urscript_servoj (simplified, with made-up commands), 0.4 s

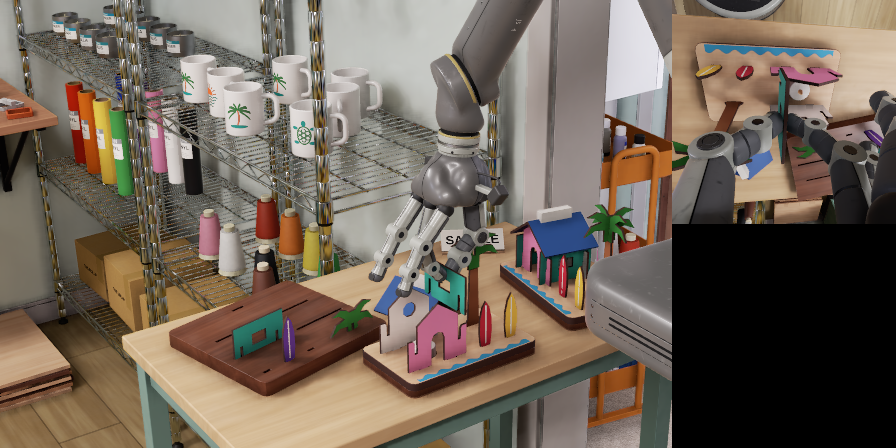R joints -51 20 -34 128 19 43 -110, 441 176 152, 0 12 -99, -6 99 12, 0, tips 0 -11 175, 30 95 176, 0 9 177, -30 100 175. Torso joints 823. Camera -804 1005 837, 82 -43 -38, -48 -88 -4
servoj([-0.8902, 0.3504, -0.5878, 2.2386, 0.3358, 0.7436, -1.9257])
rq_move(255)
set_thumb([0.000, -0.011, 0.175])
set_index([0.030, 0.095, 0.176])
set_middle([0.000, 0.009, 0.177])
set_ring([-0.030, 0.100, 0.175])
set_torso([0.823])

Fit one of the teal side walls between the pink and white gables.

servoj([-0.8610, 0.3809, -0.5576, 2.2450, 0.3823, 0.7086, -1.9570])
set_thumb([0.000, 0.012, 0.162])
set_middle([0.000, -0.026, 0.155])
set_ring([-0.030, 0.099, 0.175])
